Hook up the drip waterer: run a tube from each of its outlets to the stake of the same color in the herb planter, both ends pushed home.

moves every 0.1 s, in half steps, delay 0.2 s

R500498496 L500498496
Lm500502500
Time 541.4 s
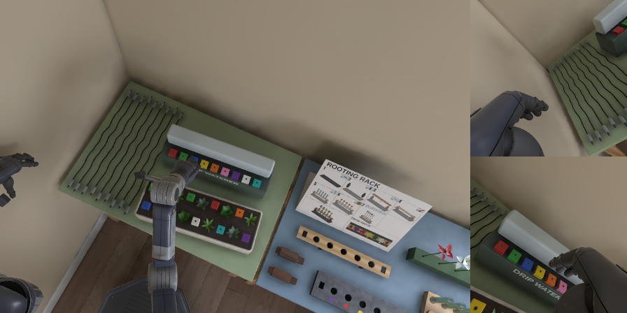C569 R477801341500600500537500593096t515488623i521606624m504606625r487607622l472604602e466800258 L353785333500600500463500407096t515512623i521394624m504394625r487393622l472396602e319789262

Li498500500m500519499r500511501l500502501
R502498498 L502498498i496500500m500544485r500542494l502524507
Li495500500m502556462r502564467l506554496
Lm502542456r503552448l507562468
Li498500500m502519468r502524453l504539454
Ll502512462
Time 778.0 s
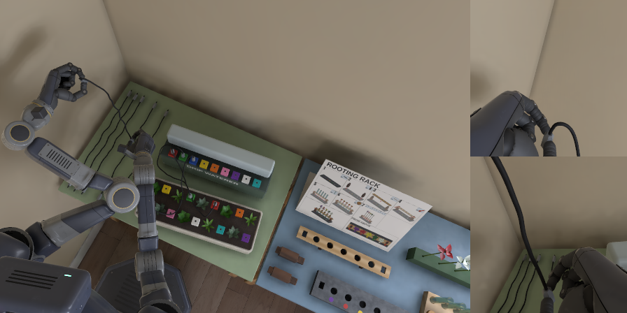C569 R426820384437568537550500586002t518534606i520557608m507544567r490541559l479539554e453813268 L412725389575545548533538413002t517466607i518442609m506455563r490457556l478458551e438755313

hold
R517498493498506498500t502517490i503483488m500501498r500501499l500501499 L510514497496502498500
R535498489496514498500 L520532498494502496500
R550498484496518498500 L528546498493502493500
R558496481496522498500t502518489i504482487r499501499l500501499 L536558499491504493500
R570496476494528497500 L540572497489504493500e517538461
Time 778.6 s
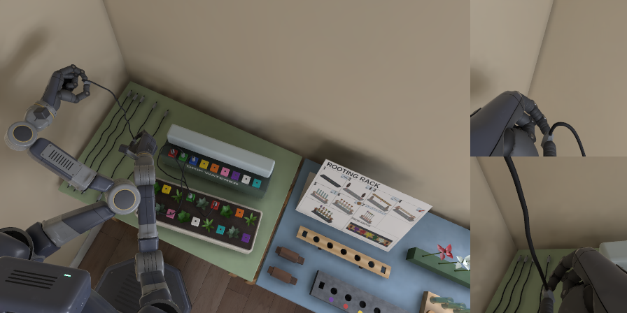C569 R430820383439569539554501584002t518534607i519557608m507545563r490542557l478541552e453814267 L414728389577545546533535412002t517466607i518442609m506455563r490457556l478458551e439758311

R581494473494532497500 L541584495487504493500e518542455
R585492467494534497500 L541592489485502493500e517550447
R587490465494536497500 L539598485485500493500e515546441
R586488461496536498500 L534598481484500495500e517528439
R584486459498536498500 L528600476484498499500e515520437
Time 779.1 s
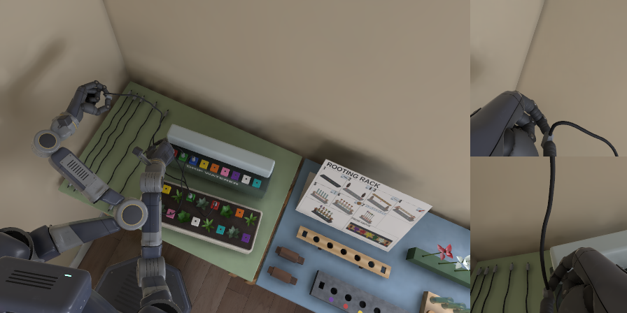C569 R450819378453572550575503566002t518534607i518557608m507545563r490543556l478542551e455817263 L425749388581544539532522408002t517466607i518442609m506455563r490457556l478458551e443769300

R582484457500536498500 L521600472484496501500t501489495i502511494e513514437
R580482455500536498500 L515600469484496503500t501490495i502510494e507520442
R576482452502538500500 L505600466486496505500e501532446
R575482450504538500500 L497598464485494507500
R569480448504536498500 L489592463487492509500
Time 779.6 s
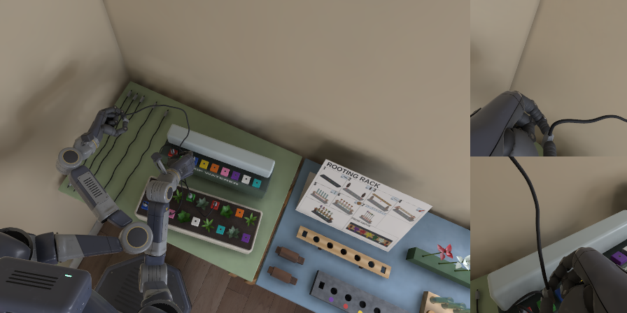C569 R474816367473574562593503537002t518534607i518557608m507545563r490543556l478542551e456820258 L432777382581547534534508406002t516466607i518442609m506455563r490457556l478458551e447775283

R565484449504534498500 L485582465489492509500t501489495i502511494
R555500463504530498500 L481570468491494509500t501490495i502510494
R542520482502522500500 L476558472493494509500e491520467
R522536506502512500500 L478548476495494510500e492512471
R506546521 L484538481495496508500
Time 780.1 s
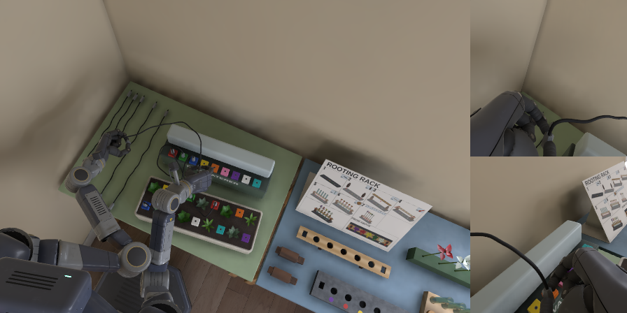C569 R494812355495571570600501505002t518534607i518557608m507545563r490543556l478542551e458822254 L429802373575557533540500408002t516466607i518442609m506455563r490457556l478458551e444786269

R500544522 L491520489498498504500
R499532516
R499516508 L498498498
hold
hold
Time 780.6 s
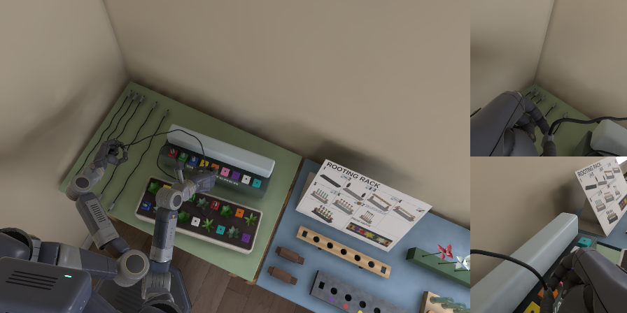C569 R497823359499571571600502500002t518534607i518557608m507545563r490543556l478542551e459823253 L425810369571562534543500410002t516466607i518442609m506455563r490457556l478458551e443788264

hold
hold
hold
R496500500
hold
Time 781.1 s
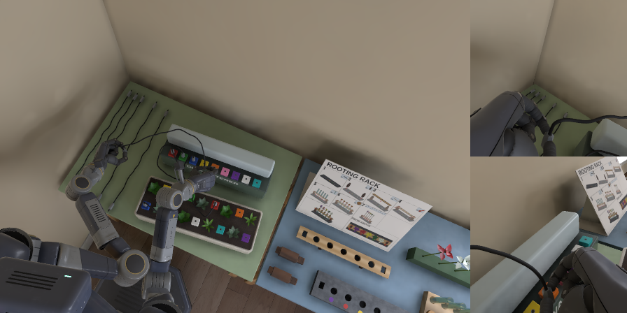C569 R497823359499570571600501500002t518534607i518557608m507545563r490543556l478542551e459823253 L425810369571562534543500410002t516466607i518442609m506455563r490457556l478458551e443788264

hold
hold
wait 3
R499506508502500498500
R498516518502498496500
R500524524504496496500
